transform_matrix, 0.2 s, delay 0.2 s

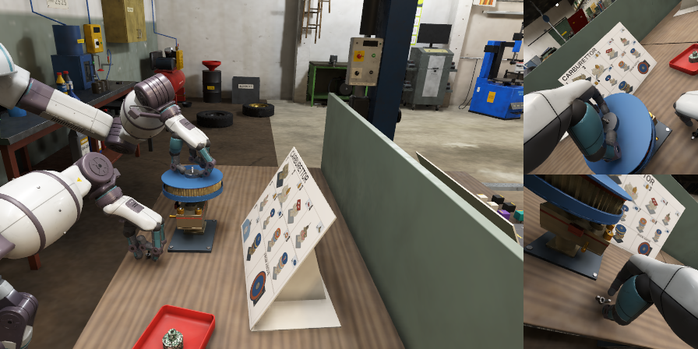R 614 -120 24, 0 0 -100, 98 -21 0, 11, tips 22 35 153, 23 79 155, 9 54 93. L 718 30 187, 2 0 -100, -93 36 -2, 24, tips 24 -28 134, 25 -88 136, 9 -56 79. Base. Camera 867 -919 578, 5 93 -38, 100 -4 3
right matrix: 0.212 0.977 -0.005 0.614 0.977 -0.212 -0.003 -0.120 -0.004 -0.004 -1.000 0.024; gripper: 0.011; thumb: 0.022 0.035 0.153; index: 0.023 0.079 0.155; middle: 0.009 0.054 0.093
left matrix: -0.362 -0.932 0.022 0.718 -0.932 0.363 0.004 0.030 -0.012 -0.019 -1.000 0.187; gripper: 0.024; thumb: 0.024 -0.028 0.134; index: 0.025 -0.088 0.136; middle: 0.009 -0.056 0.079
base: 0.000 0.000 0.000

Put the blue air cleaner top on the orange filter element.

right matrix: 0.205 0.979 -0.004 0.614 0.979 -0.205 -0.002 -0.120 -0.003 -0.003 -1.000 0.022; gripper: 0.002; thumb: 0.021 0.040 0.153; index: 0.024 0.070 0.155; middle: 0.008 0.054 0.093
left matrix: -0.362 -0.932 0.022 0.719 -0.932 0.363 0.004 0.031 -0.011 -0.020 -1.000 0.189; gripper: 0.036; thumb: 0.022 -0.018 0.140; index: 0.023 -0.097 0.141; middle: 0.009 -0.055 0.085
